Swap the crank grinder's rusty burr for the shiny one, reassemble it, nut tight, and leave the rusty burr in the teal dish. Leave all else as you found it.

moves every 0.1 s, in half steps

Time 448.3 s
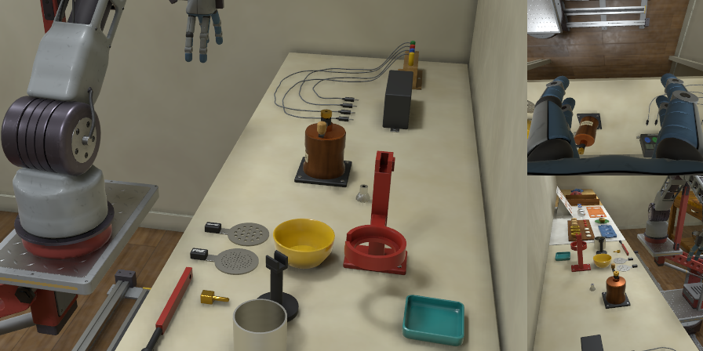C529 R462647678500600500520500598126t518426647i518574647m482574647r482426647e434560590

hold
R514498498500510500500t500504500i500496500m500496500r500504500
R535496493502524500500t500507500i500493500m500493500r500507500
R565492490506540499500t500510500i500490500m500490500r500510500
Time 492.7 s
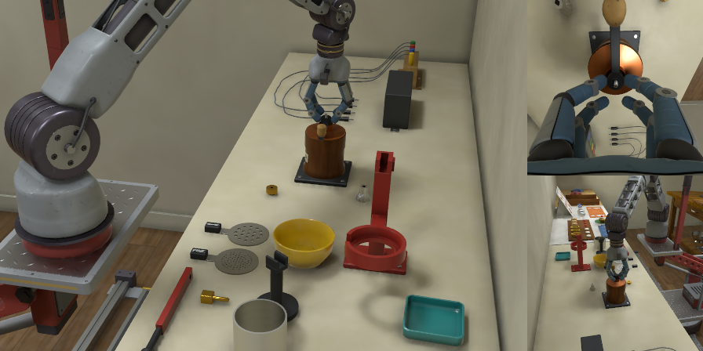C529 R537671628501600508402499520020t519483647i518519647m482516647r482483647e472564569

R500500500500500500500t500518490i500472485m500474485r500527485
Rt500530481i500457470m500463472r500540472
Rt500532480i500456468m500468475r500534474
Rt500534480i500453467m500467476r500534475
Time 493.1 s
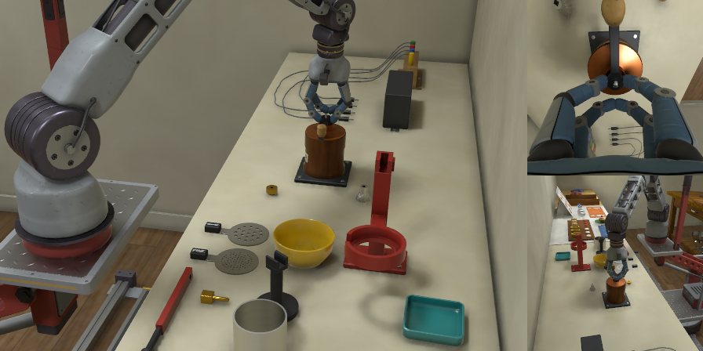C529 R537671628501600508402499520016t519485645i518517646m482505640r482495641e472564569

R500496500r500534475
R500486502492500501500
R499474504484500502500
R499464504486500502500
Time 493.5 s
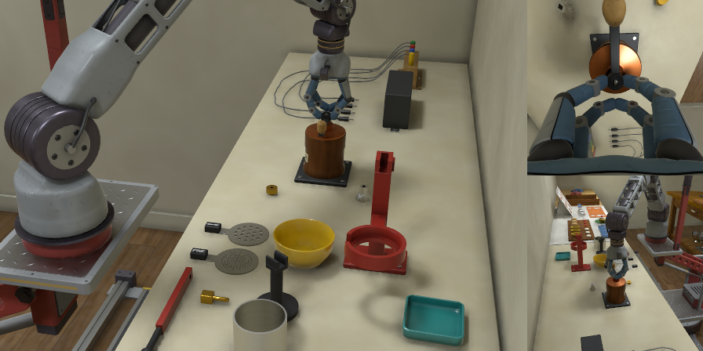C529 R537668628500600503402500520016t519485645i518517646m482505641r482496641e472565570

R498456500
R499444490
R494436477
R487450441
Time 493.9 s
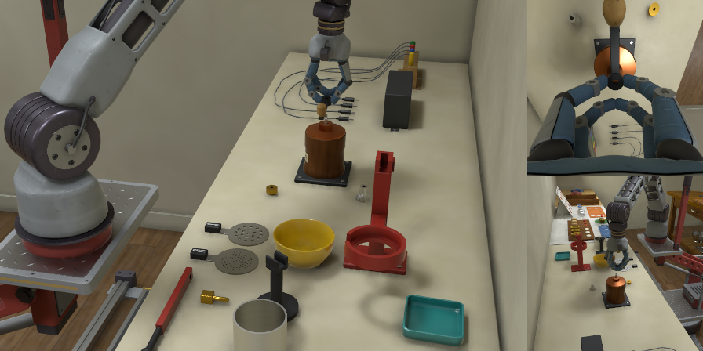C529 R537657626500600500402500520016t519485645i518517646m482505641r482496641e469561568

R480474406
R475492386
R475500384
R475514388
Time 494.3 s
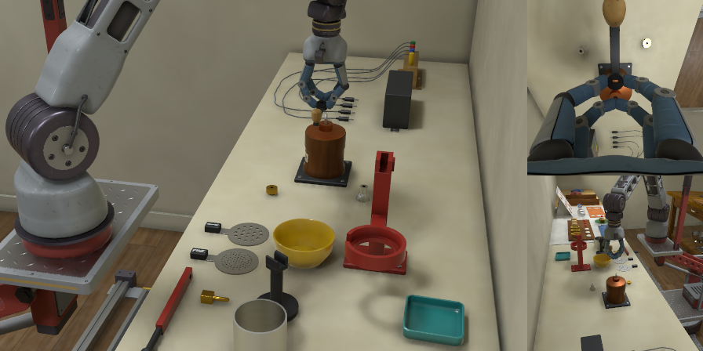C529 R532654605500600501402500520016t519485645i518517646m482505641r482496641e462549555

R476530396
R482562420
R488592447
R494612477
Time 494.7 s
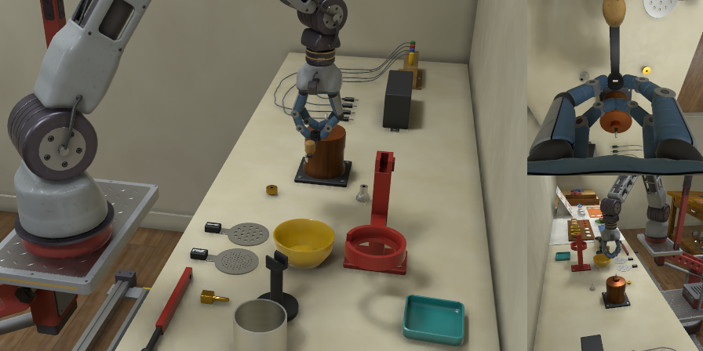C529 R529663589500600501402500520016t519485645i518517646m482505641r482496641e462547549

R499614492
R502612500
R500606502
R500588502
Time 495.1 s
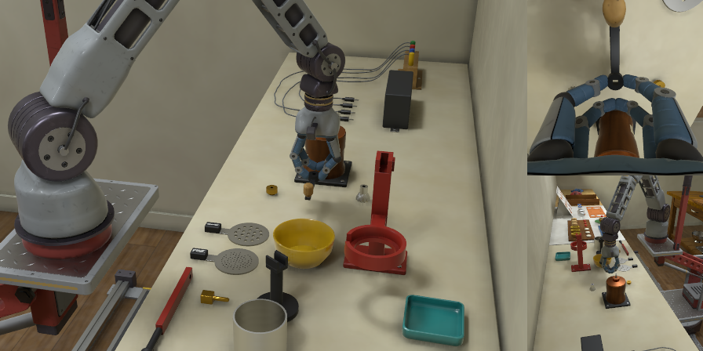C529 R528687587500600500402500520016t519485645i518517646m482505641r482496641e473556554

R500570500
R500550500
R500538500
R500528500
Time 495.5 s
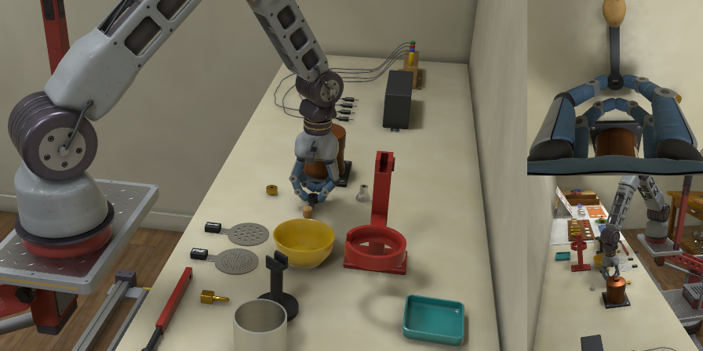C529 R528701587500600500402500520016t519485645i518517646m482505641r482496641e478563558

R500524500
R500514500
hold
hold
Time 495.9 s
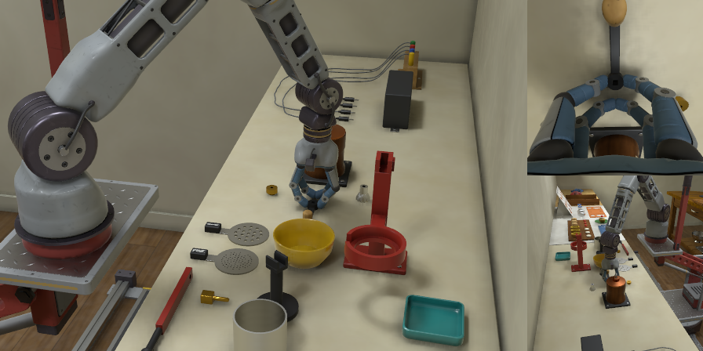C529 R528705587500600500402500520016t519485645i518517646m482505641r482496641e480565558

R500500500500502500500t499526487i500462478m500473483r500527483
Rt500509496i500485494m500490495r500510495
Rt500499500i500500501m500499500r500501500
Ri500501500m500500499r500500499
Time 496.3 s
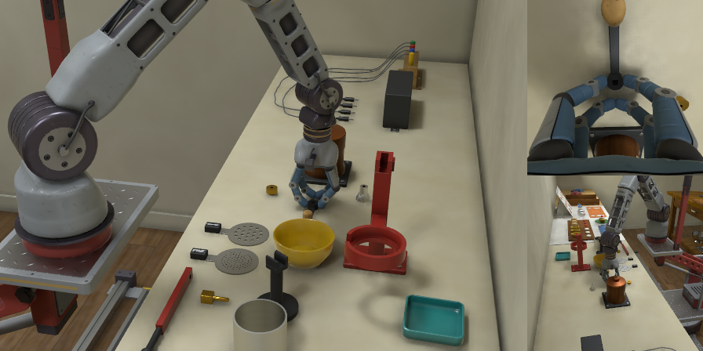C529 R528704587500600500402500521020t519483646i518518646m482506642r482494642e480565558

Rm500500499
Rt500500499i500500499m500500499r500500499
Rt500498500i500502500m500502500r500498500
R500498500t500492500i500506500m500510502r500490502
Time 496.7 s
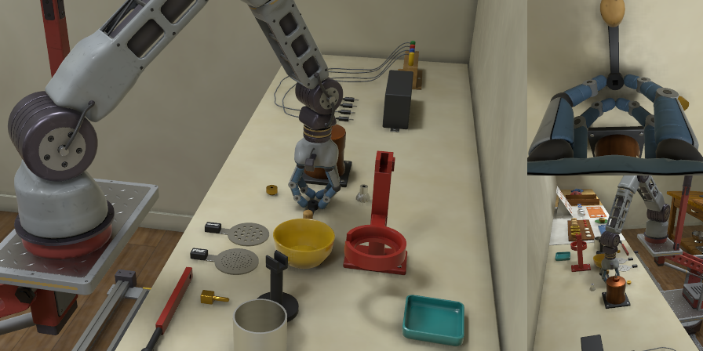C529 R528705587500600500402500521023t519481645i518520646m482508642r482492642e480565558

R500486500500498500500t500487501i500511500m500517504r500483504
R500470500t500490501i500509500m500518504r500482504
R500446500t500495501m500514503r500486503
R500424500r500492501
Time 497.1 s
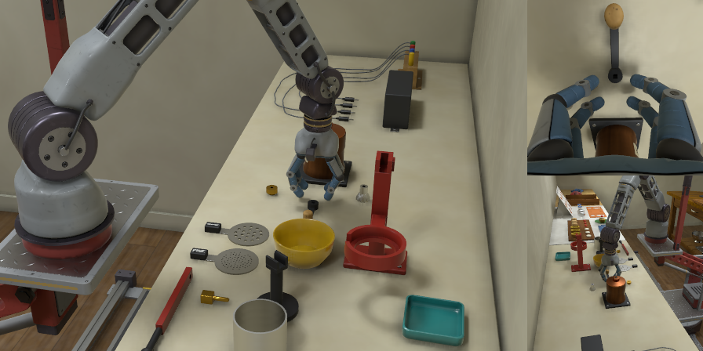C529 R528697587500600500402500520044t519470646i518530646m482527646r482474646e477561557

R498402500m500504501
R500390500r500498500
R500384500500502500500
R501386504502510500500m500501500r500499500
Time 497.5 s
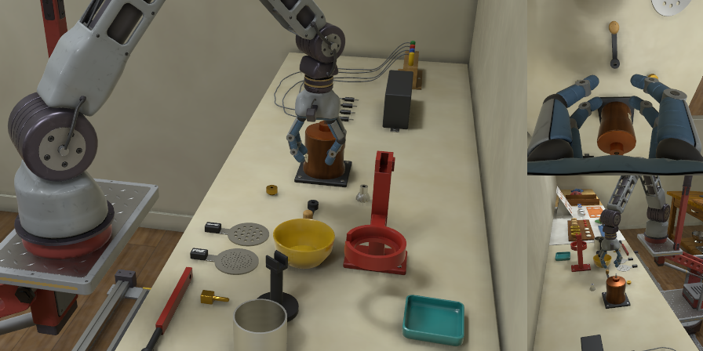C529 R528674587500600501402500521044t519470647i518530646m482529647r482471646e467550551

R502392516510538502500
R506406527521568505500
R509430535526590510500
R510454541528600514500
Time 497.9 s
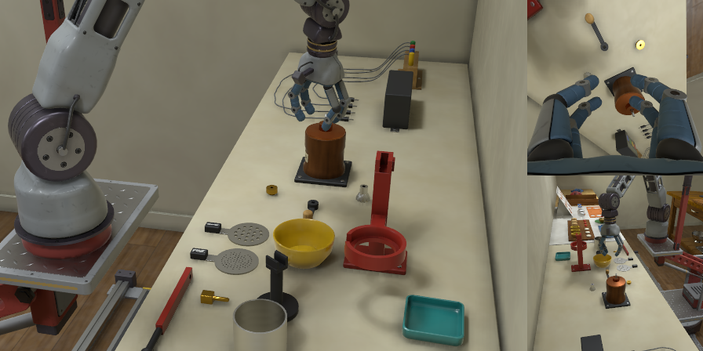C529 R529656593500599515425490565044t519470647i518530646m482530647r482470646e459544545

R510474543529604518500
R510482543527604520500
R512490543528604526500
R510494543529604530500
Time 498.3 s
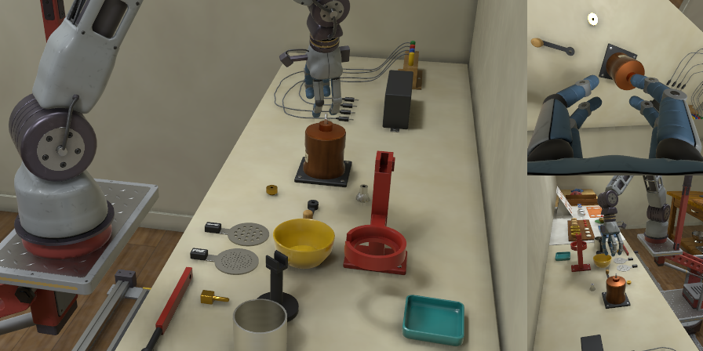C529 R532652603503594534492466594044t519470647i518530646m482530647r482470646e459543544

R510498541527602534500
R508500543528600536500
R509502545528600540500
R509502545529600542500
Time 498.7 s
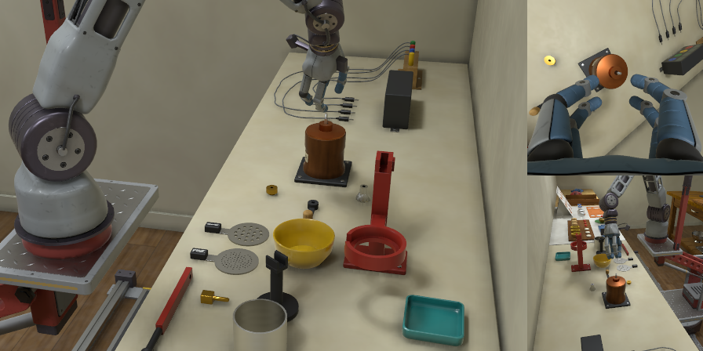C529 R534652612508587548564458565044t519470647i518530646m482530647r482470646e459544544

R511504545529598544500
R509508545529596548500
R509520545530596550500
R508532543530592550500
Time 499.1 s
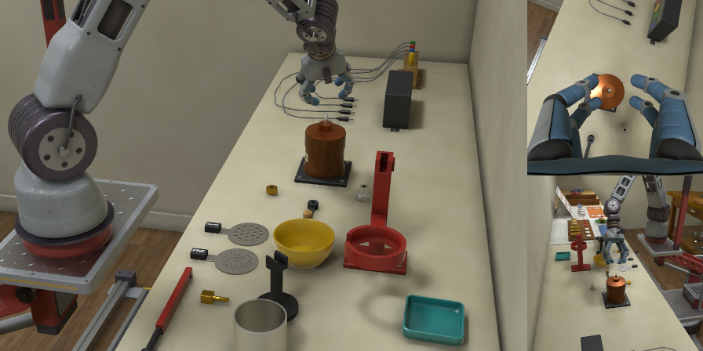C529 R536655622516580557598481498044t519470647i518530646m482530647r482470646e461545547

R507554533524572539500
R506568523518548526500
R502566512510524513500
R503550504
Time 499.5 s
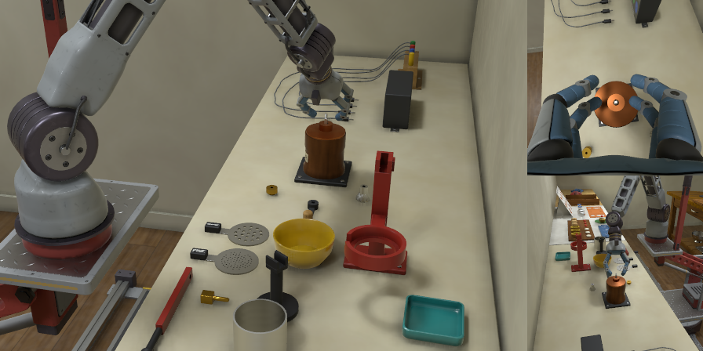C529 R537666626521577560595499468044t519470647i518530646m482530647r482470646e466551553

R502534500
R500526500
R500514500
hold
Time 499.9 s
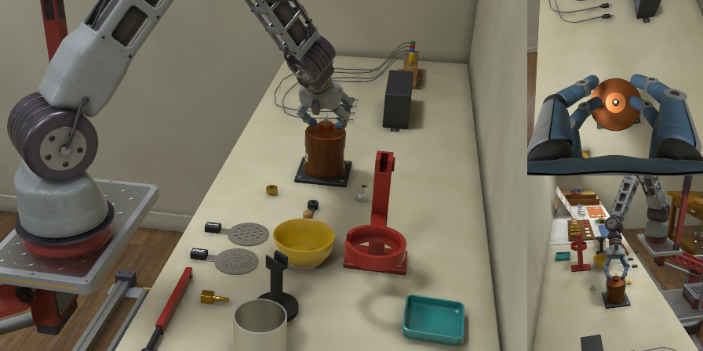C529 R537672626521577560595499468044t519470647i518530646m482530647r482470646e469554555

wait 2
Rm500489501r500510502
Rm500480495r500519495
Rm500480494r500520494
Rm500481493r500519493
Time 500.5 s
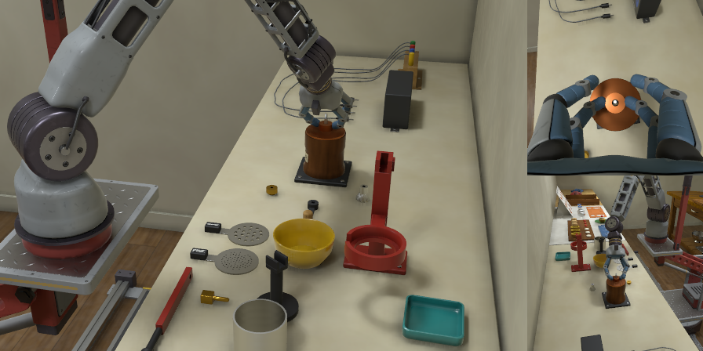C529 R537672626521577560595499468044t519470647i518530646m482521646r482479646e469554555

Rm500481493r500519493
hold
hold
Rr500519493
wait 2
R500478500500500502500
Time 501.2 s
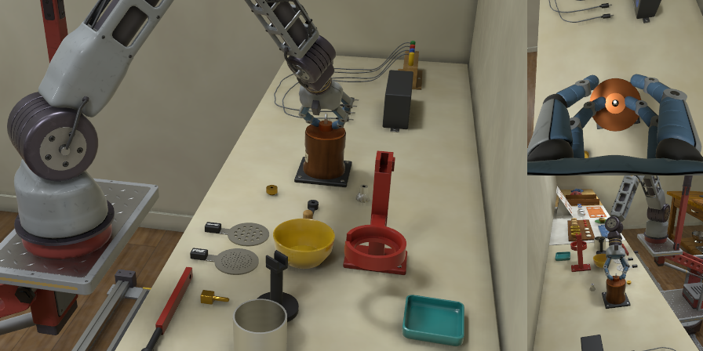C529 R537672626521577560595499468044t519470647i518530646m482521646r482479646e469554555

R500454500
R500438500
R498434500
R496424503
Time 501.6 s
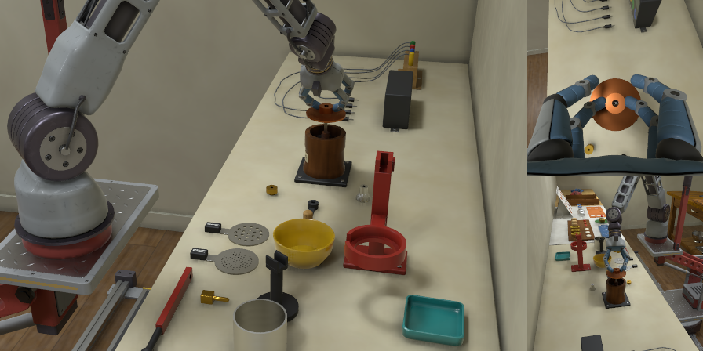C529 R537659626520577560595500468044t519470647i518530646m482521646r482479646e464549551

R489420510500498500500
R467438535500490500500
R442462561498484500500
R425482580498480500500
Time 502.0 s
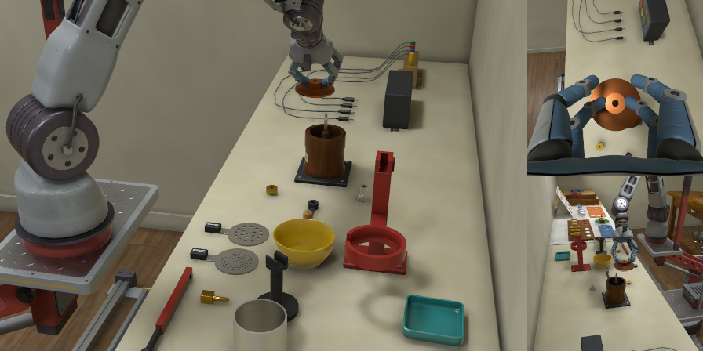C529 R529648635516577561597500475044t519470647i518530646m482521646r482479646e457544551

R419494583500480500500
R420506585502480502500
R425518580500480502500
R444550559500486500500
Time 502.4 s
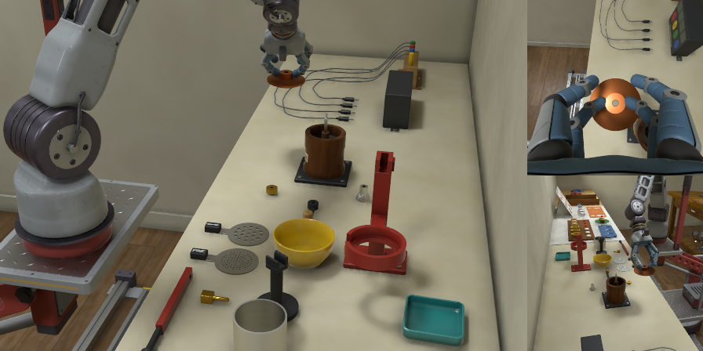C529 R512650652507577563599500489044t519470647i518530646m482521646r482479646e453545558

R465584536500492500500
R484608516502496500500
R495614507
R502616500
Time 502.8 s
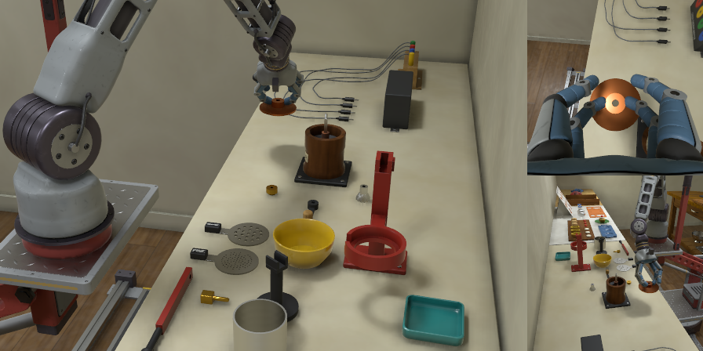C529 R509672656505577563600500492044t519470647i518530646m482521646r482479646e459554568

R502610500
R500598498
R500580500
R500558500
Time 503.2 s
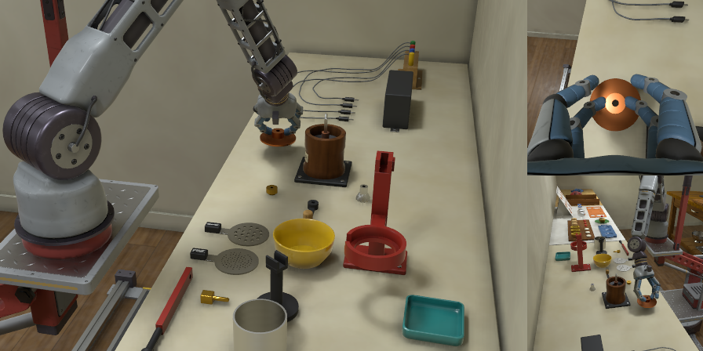C529 R509690655505577563600500492044t519470647i518530646m482521646r482479646e467565575

R500542500
R500530500
R500524500
R500512500
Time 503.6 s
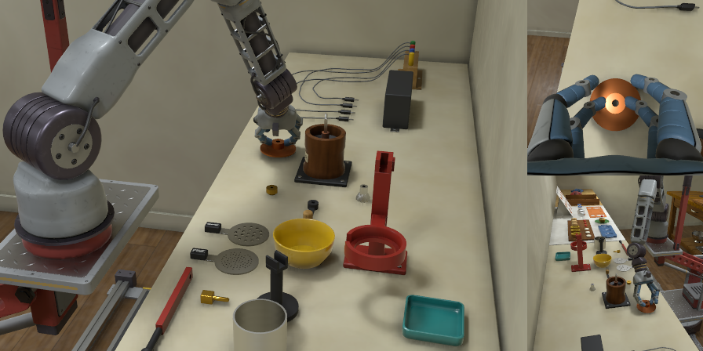C529 R509698655505577563600500492044t519470647i518530646m482521646r482479646e469570578

hold
hold
R500500500m500503500r500497500
Rm500513500r500487500
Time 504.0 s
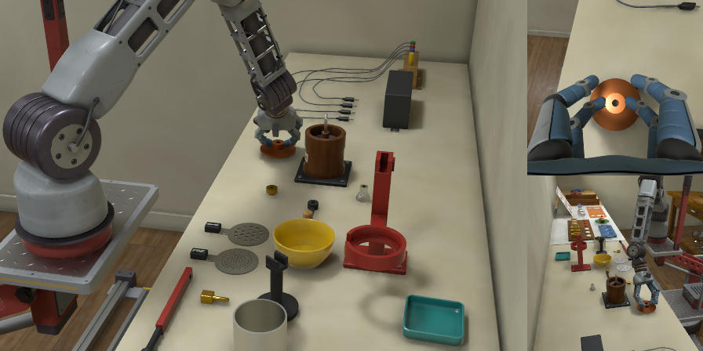C529 R509698655505577563600500492044t519470647i518530646m482523646r482478646e470570578

Rm500512499r500488499
Rm500513499r500487499
Rm500504500r500496500
Rm500499501r500500501
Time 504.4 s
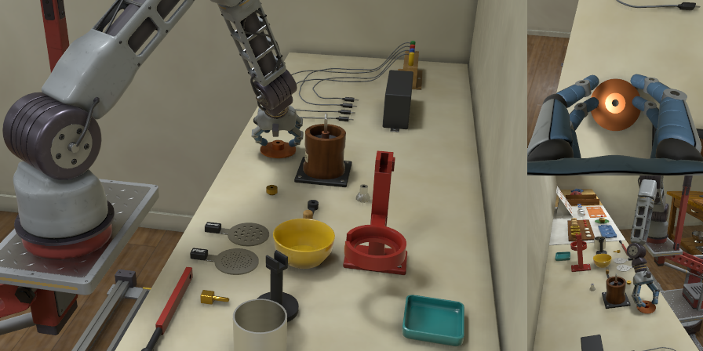C529 R509698655505577563600500492044t519470647i518530646m482535645r482466645e470570578

Rr500503501
Rm500497501r500503501
hold
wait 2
R500476500
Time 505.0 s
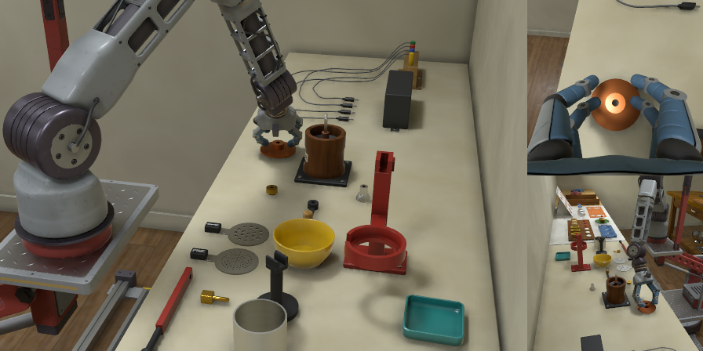C529 R509698655505577563600500492044t519470647i518530646m482531647r482469646e470570578

R500448500
R500416500
R500400498
R500386498
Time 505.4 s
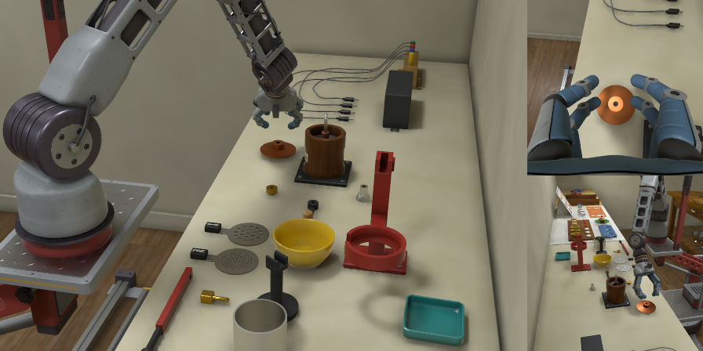C529 R509683655506577564600500491044t519470647i518530646m482531647r482469646e464560573

R505386493
R517390481498504500500
R533402463498508502500
R554426443500514502500
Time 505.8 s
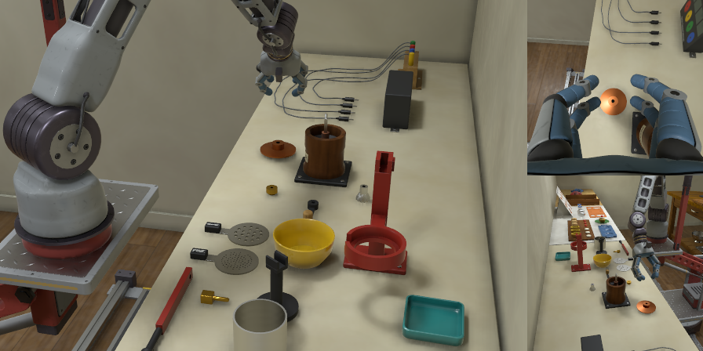C529 R513660651507577563599500489044t519470647i518530646m482531647r482469646e456549562

R570454427500518500500
R577478418500520500500
R577494418500520500500
R572508425500518500500
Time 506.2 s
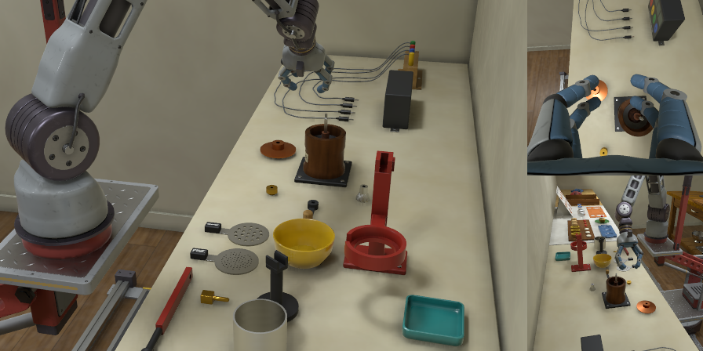C529 R526654637514577562597501477044t519470647i518530646m482531647r482469646e458546553

R559518437500514498500
R538530458498510500500
R519534479
R505524493500502500500
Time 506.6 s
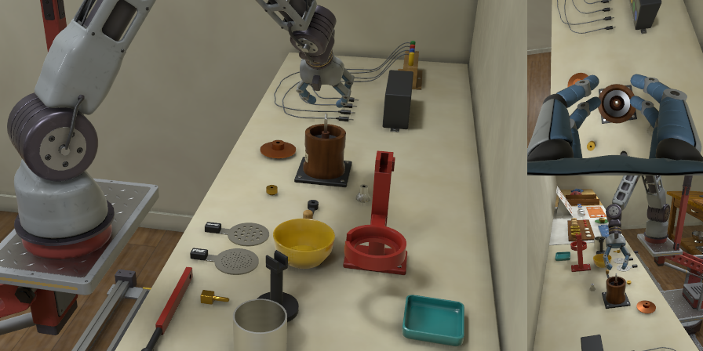C529 R537659626519578560595501468044t519470647i518530646m482531647r482469646e463548551

hold
R498500502
hold
hold
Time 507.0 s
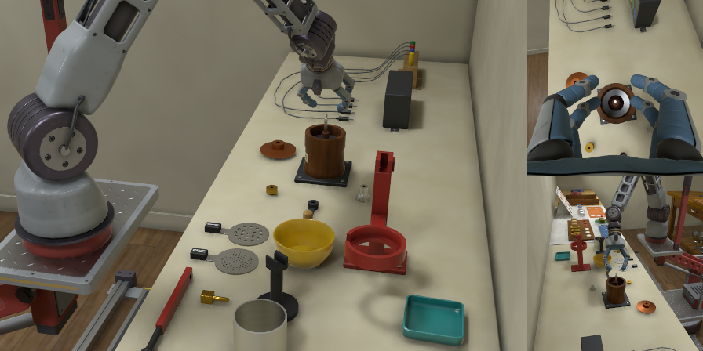C529 R537660626520577560595500468044t519470647i518530646m482531647r482469646e464548551

hold
R500512500t500504500i500497500m500497500r500503500
R502526498t500507500i500494500m500493500r500507500
R502542498t500510500i500490500m500490500r500510500
R502548500500500498500t500505500i500496500m500494500r500510500
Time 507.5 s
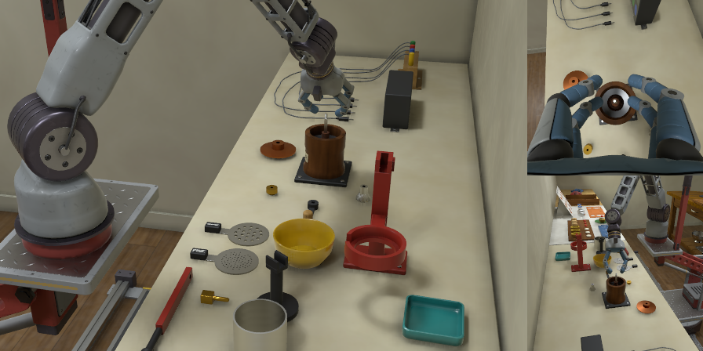C529 R537665625520577560595501468032t519477647i518525646m482526647r482475646e466550552

R500548500t500504500i500496500m500495500r500505500
R500544500i500499500m500499500r500501500
R500536500t500508498i500489497m500489497r500509497
R500530500t500501500i500499500m500499500r500501500
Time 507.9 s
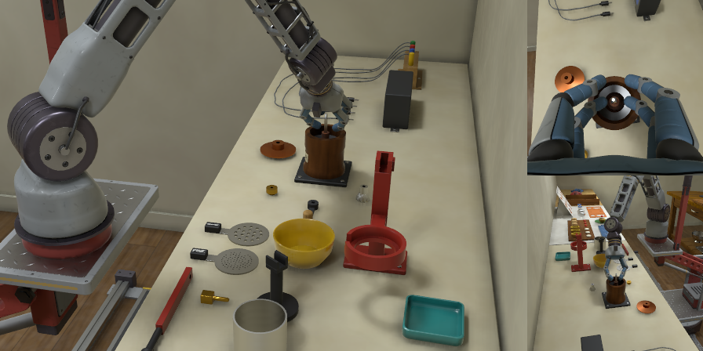C529 R537674626520577560595500468022t519482646i518520646m482520646r482481646e471555555

R500520500t500502500i500498500m500498500r500502500
R500514500t500497501i500502502m500502502r500497502
Ri500501501m500501501
hold
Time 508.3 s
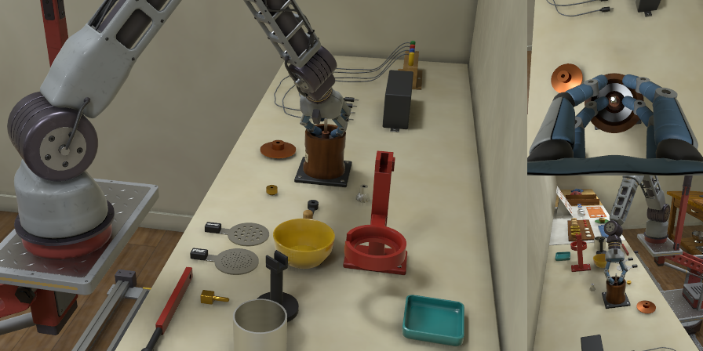C529 R537677626520577560595500468021t519482647i518519647m482519647r482481647e472556556

hold
Rm500483494r500518494
Rm500481492r500519492
Rm500481492r500519492
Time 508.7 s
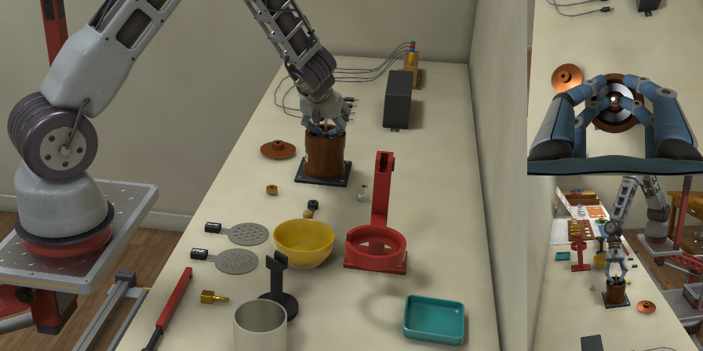C529 R537677626520577560595500468022t519481647i518519647m482513645r482485646e472556556

Rm500481491r500519491
hold
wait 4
R500476500
R500452500
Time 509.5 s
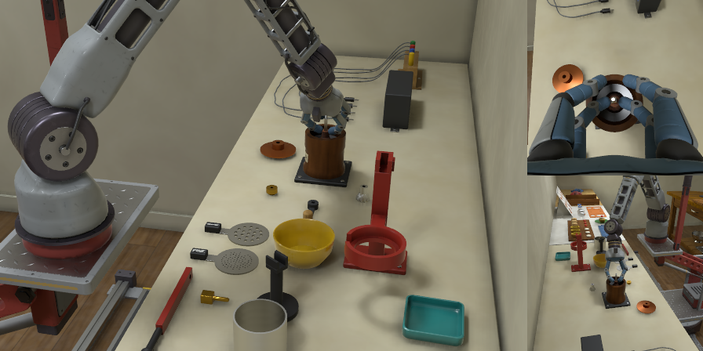C529 R537674626521577560595500468022t519481647i518519647m482513645r482485646e471556555

R500434500
R500432498
R500428498
R500426500
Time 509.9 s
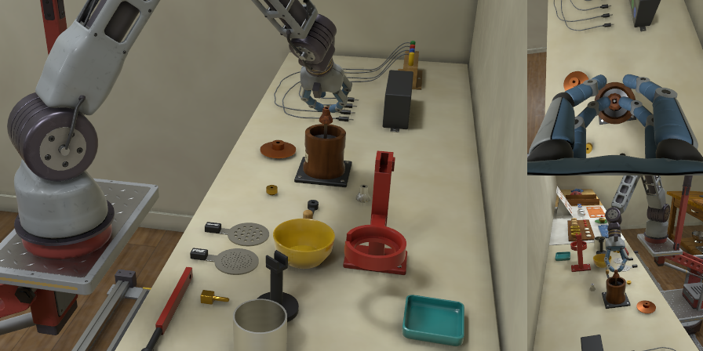C529 R537660625521577560595500468022t519481647i518519647m482513645r482485646e465549551

R500416500
R499404496
R503398481
R507398463500500502500
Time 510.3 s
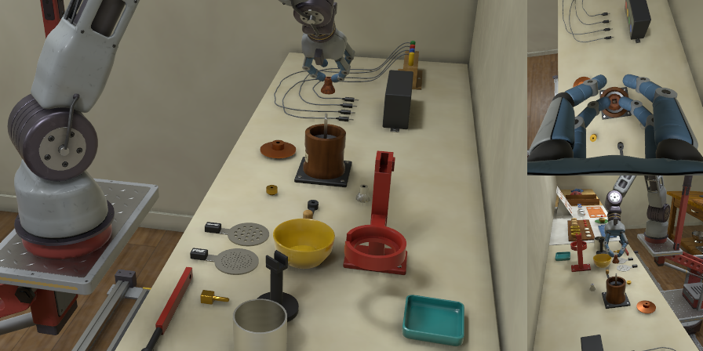C529 R538640623521577560595500468022t519481647i518519647m482513645r482485646e456542545

R510420432
R516446407
R520474390
R521490386
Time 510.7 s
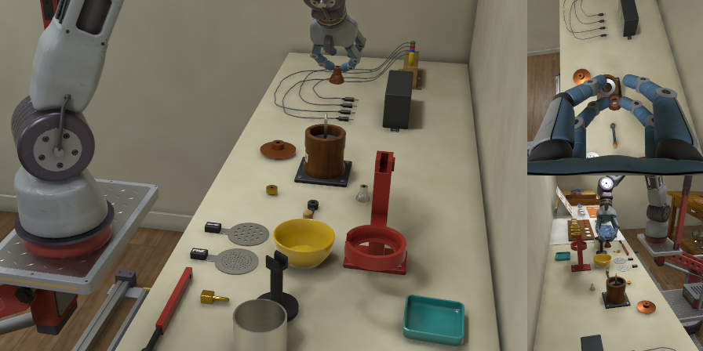C529 R541630603520577561595500468022t519481647i518519647m482513645r482485646e451537535

R519500384
R519502384498502500500
R519500384
R521500384
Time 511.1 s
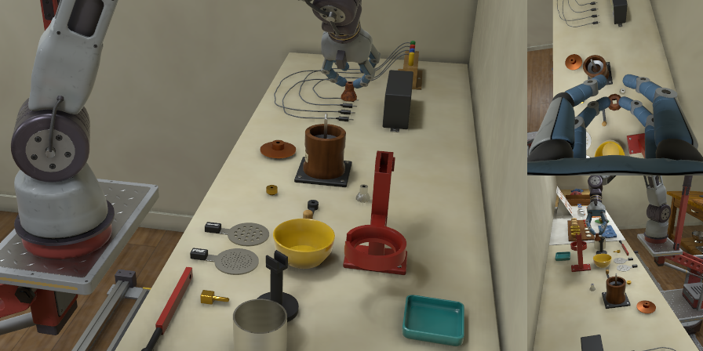C529 R545630579521577560595500467022t519481647i518519647m482513645r482485646e450536527

R521500384
R521500384
R521500384
R519500384
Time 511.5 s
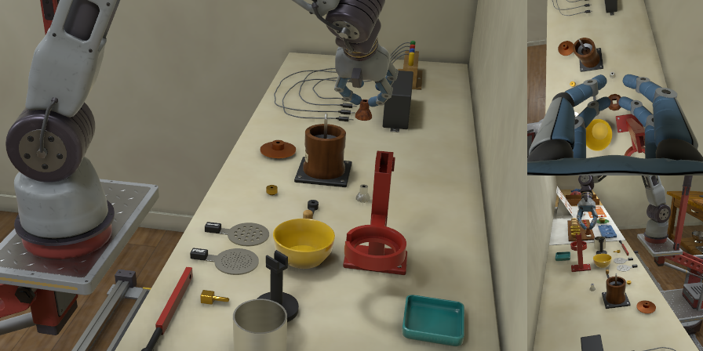C529 R550630555520577560595500467022t519481647i518519647m482513645r482485646e452537519

R519500384500502500500
R521500386
R521500384
R521498384
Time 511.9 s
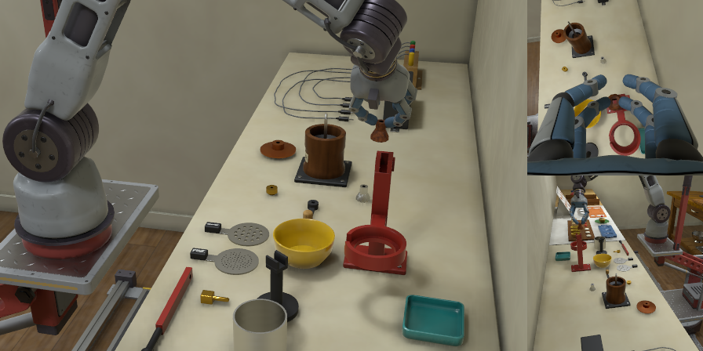C529 R554630530521577560594500467022t519481647i518519647m482513645r482485646e456539510

R519500384
R521500384
R521500384
R521500384498502500500
